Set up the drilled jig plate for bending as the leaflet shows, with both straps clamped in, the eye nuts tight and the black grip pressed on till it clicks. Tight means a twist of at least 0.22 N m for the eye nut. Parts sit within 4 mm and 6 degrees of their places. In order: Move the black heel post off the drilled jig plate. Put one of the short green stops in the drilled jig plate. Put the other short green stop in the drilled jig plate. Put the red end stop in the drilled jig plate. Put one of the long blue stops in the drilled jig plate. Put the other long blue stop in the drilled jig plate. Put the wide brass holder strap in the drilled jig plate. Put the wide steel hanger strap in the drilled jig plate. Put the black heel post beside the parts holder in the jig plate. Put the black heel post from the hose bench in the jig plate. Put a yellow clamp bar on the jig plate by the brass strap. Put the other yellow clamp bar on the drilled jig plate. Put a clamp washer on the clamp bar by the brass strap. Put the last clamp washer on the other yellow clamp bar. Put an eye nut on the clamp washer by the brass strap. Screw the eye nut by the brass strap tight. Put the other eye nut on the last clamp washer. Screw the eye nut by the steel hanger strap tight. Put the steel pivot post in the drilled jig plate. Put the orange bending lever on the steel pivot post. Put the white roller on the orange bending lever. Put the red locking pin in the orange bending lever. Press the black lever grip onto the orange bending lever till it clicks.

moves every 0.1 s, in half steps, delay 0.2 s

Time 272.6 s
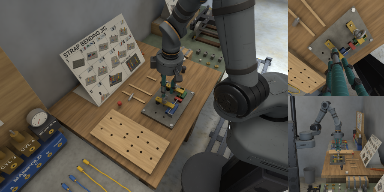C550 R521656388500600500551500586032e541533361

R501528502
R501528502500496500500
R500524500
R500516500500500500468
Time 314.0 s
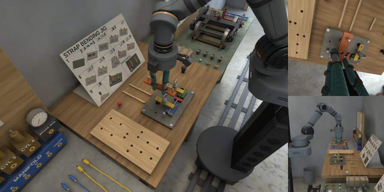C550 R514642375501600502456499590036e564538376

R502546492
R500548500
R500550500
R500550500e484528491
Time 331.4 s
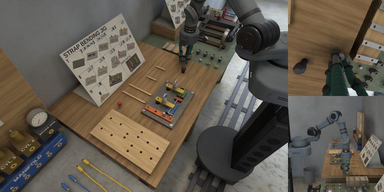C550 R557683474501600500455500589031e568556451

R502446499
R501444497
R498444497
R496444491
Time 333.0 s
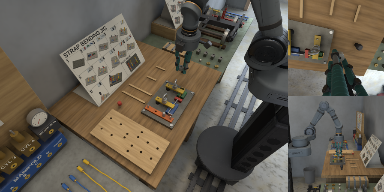C550 R540655415500600501464499593031e572533398

R467486382497506499500e502506428
R465486383497504499500
R466488385498504501500
R470490390498504501500
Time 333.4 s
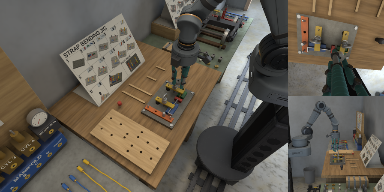C550 R533651388501600500468500595031e572535381

R474498406498504501500
R479508427
R485526454498502501500
R492542478
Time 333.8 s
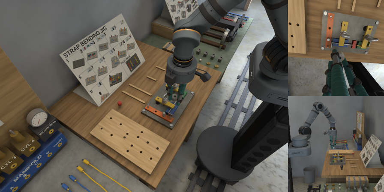C550 R528651368501600501470499596031e570537369

R495552493
R498552501
R501548502
R501542502
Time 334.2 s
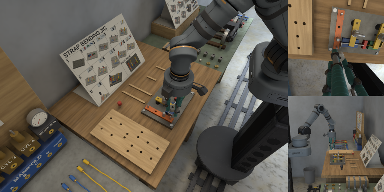C550 R526660364501600500471500596031e564543367

R500530500
R500518500
R500510500
hold
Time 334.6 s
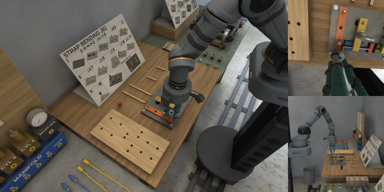C550 R526669364501600500471500596031e560547367

R500502500
hold
hold
hold
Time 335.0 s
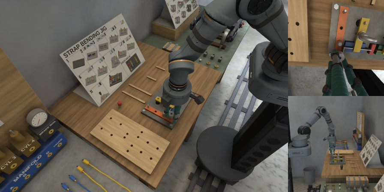C550 R526669364500600500471500596031e560547367

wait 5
R500502500
R500506500
R498510501
R498510501
R500510500
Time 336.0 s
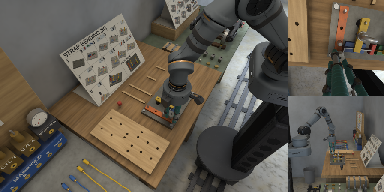C550 R526671364501600500471500596031e559548367

R500512500
R500512500
R500510500
R500510500
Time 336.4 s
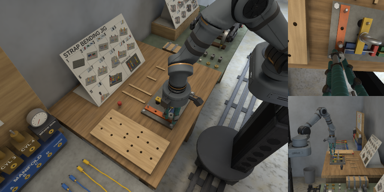C550 R526673364501600500471500596031e558550367

R500510500
R500512500
R500512500
R500508500
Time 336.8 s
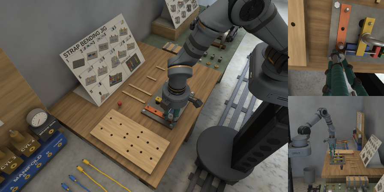C550 R526676364501600500471500596031e557552366

hold
hold
hold
hold
hold
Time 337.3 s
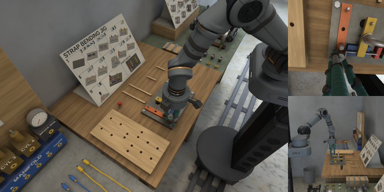C550 R526676364500600500471500596031e556552366

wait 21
R500504500500500500514
R500504500500500500510
hold
R500500500
R500498500
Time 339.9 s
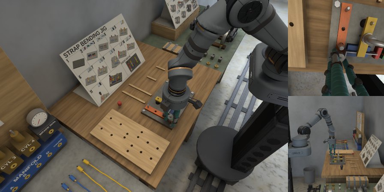C550 R526677364500600500471500596041e556552366

R500482500
R500462500
R492448503
R480444509500502500490
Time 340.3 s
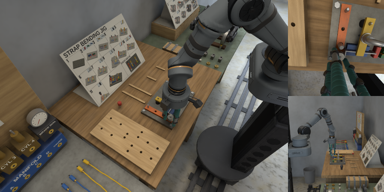C550 R526673364500600500471500596041e558549367

R447460522500506500500
R416484534501508497500
R398500542501508497500
R390504545500508500500
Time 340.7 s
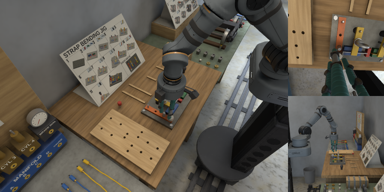C550 R515664368500600501474500597031e556548371

R390502545498510501500
R390500545499510503500
R390502545499508503500
R393504542498508504500
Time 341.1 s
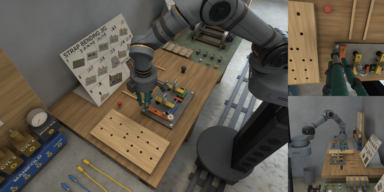C550 R488664379502600501482499598031e541561380

R405502539498508504500
R421502533499506506500
R443508523498504508500
R462514512498504511500
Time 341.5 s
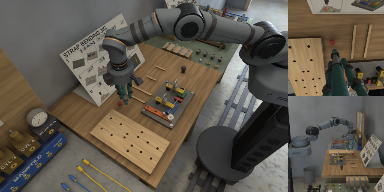C550 R469665388500600500488500599031e528581389

R479514505
R492514498
R496510501
R497506499
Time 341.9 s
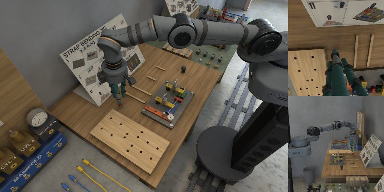C550 R466668388496600500489500599031e527586391

hold
hold
hold
hold
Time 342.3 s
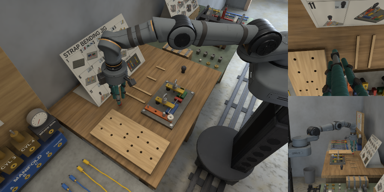C550 R466668388496600500489500599031e527587391

R499514503
R498528501501500502500
R498534501
R499532498
R498526501498500501500
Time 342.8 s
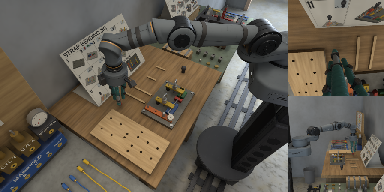C550 R466672389495600500489499599031e527589391

R500520500
R500510500
hold
hold
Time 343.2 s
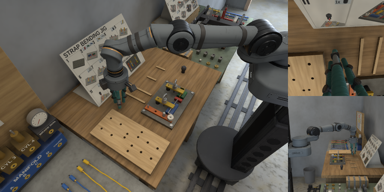C550 R466678389495600499489500599031e527591391

R500500500500500500479
hold
hold
hold
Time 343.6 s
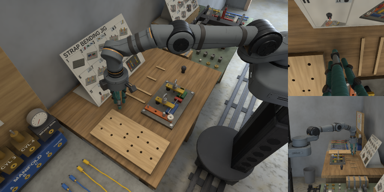C550 R466678389495600499489500599027e527591391

hold
hold
hold
hold
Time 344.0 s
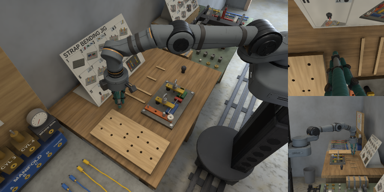C550 R466678389495600499489500599018e527591391

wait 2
R500480500
R504460499
R525456495500502500500
R551464486502506499500
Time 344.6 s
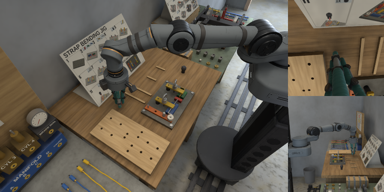C550 R466673389495600499489500599018e527587391

R577468478502508499500
R594472474501510497500
R607472475501512494500
R611472474501512494500
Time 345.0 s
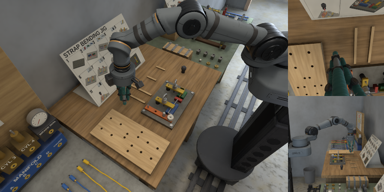C550 R481666384494600499495501600018e537565385

R604476474501512494500
R591480476501512494500
R568498482501508494500
R546520490501504494500
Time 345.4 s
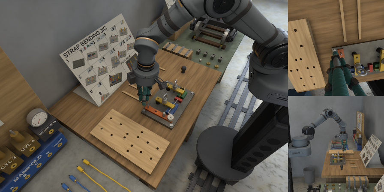C550 R503660379495600500504501600018e552549378

R524534496
R506538498
R502530499
R500516500
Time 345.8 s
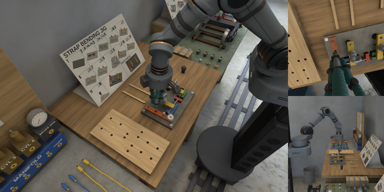C550 R509666377497600500506500600018e552550377

R500508500
R500506500
hold
hold
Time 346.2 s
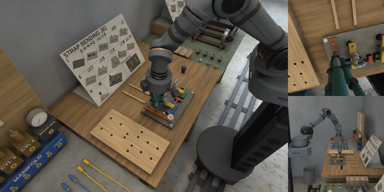C550 R509669377497600500506500600018e551552377

hold
R500500500
R500504500
R499508503501502502500
R499510503
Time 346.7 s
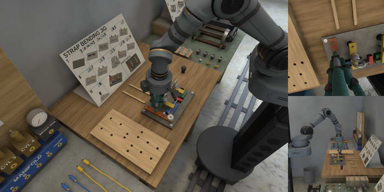C550 R509670377497600500506500600018e551552377

R500510500
R500510500
R500510500
R500508500498500501500
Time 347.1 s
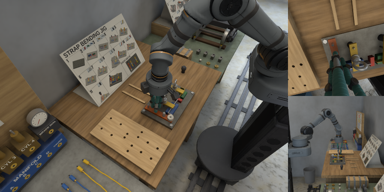C550 R509672377497600501507500600018e550553376

R500508500
R500510500
R498510501
R498510501
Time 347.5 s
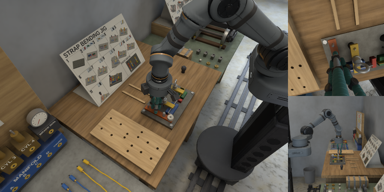C550 R509675377496600500507500600018e549555377

R498508501
R498508501
R498508501
hold
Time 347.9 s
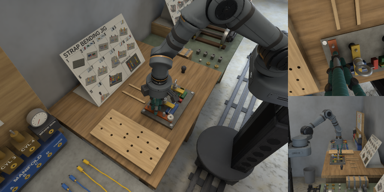C550 R509676377496600500507500600018e548556377

R498504501
hold
R498500501
hold
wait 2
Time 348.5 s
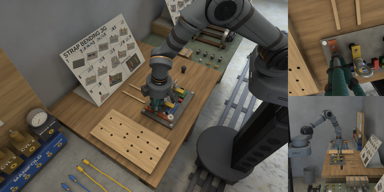C550 R509677377496600500507500600018e548556377

hold
hold
R498500501500500500514
R498500501500500500508
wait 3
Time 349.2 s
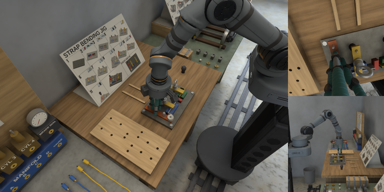C550 R509677378496600500507501600026e548556377

R502486499
R501464502
R501444502
R500436500
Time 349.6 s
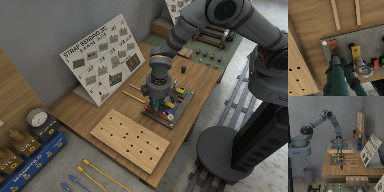C550 R509673377496600500507500600026e549554377

R501434497
R501432497
R503434505
R507438514502500499513
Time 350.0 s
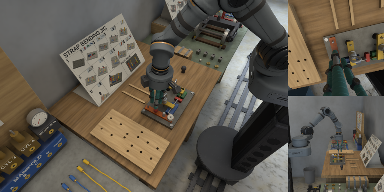C550 R509658377496600500507500600026e556545377

R522458538
R538486566
R550506587499500498500
R557514597
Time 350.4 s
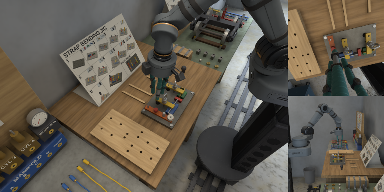C550 R513649383496600501506500600037e563538382

R559518603499500496500
R561520602
R561520602
R561518602
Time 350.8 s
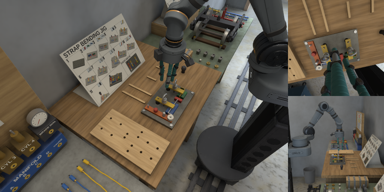C550 R527653408497600500506501600039e567535395

R561518602502500496500e512504560
R561518602
R559518596
R555518593
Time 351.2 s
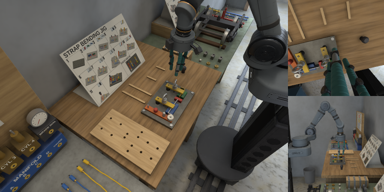C550 R539656428498600500506500600039e570535410

R546518580501500497500
R538520562
R523526537
R510532515
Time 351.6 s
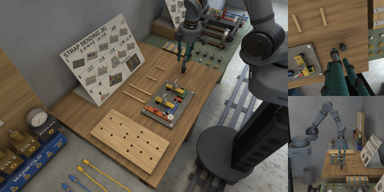C550 R550660447499600499506501600039e572537424

R502528503
R497518499
R499510498
R500506500
